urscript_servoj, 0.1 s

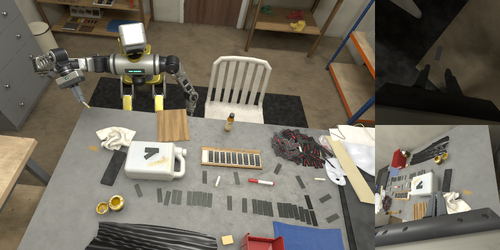R joints 124 56 -77 102 103 -82 55, 462 -193 1048, 61 37 -70, 12 -91 -39, 1. L joints -1 30 -55 48 -143 27 46, 165 320 178, 0 0 -100, 37 -93 0, 37. Torso joints 164. Base. Camera 1189 232 1848, -59 6 -81, 4 100 4
servoj([2.1668, 0.9835, -1.3429, 1.7812, 1.7992, -1.4329, 0.9572]) # right
rq_move(252) # right
servoj([-0.0219, 0.5221, -0.9536, 0.8304, -2.4932, 0.4668, 0.8104]) # left
rq_move(168) # left
set_torso([0.164])
set_base([0.000, 0.000, 0.0000])

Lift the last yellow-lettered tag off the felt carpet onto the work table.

servoj([2.1771, 0.9725, -1.3404, 1.7614, 1.8052, -1.4449, 0.9525]) # right
rq_move(254) # right
servoj([-0.0369, 0.5435, -0.9433, 0.8820, -2.5190, 0.4896, 0.8390]) # left
set_torso([0.138])
